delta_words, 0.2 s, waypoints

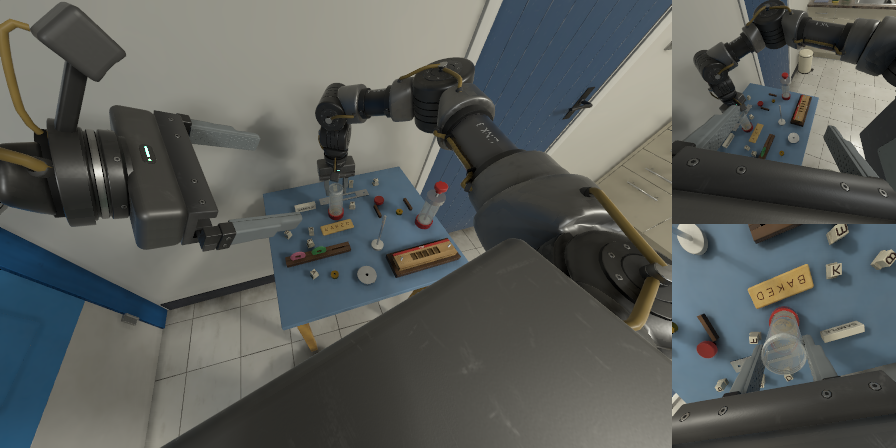R 0 544 555, 0 100 0, -98 0 -19, 48. L -80 173 197, 68 50 54, 48 25 -84, 110. Camera 672, 0 80 60, 100 0 0

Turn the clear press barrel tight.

R right 2 down 8 away 2 cw 6 close 7 L down 1 away 4 tipaway 0
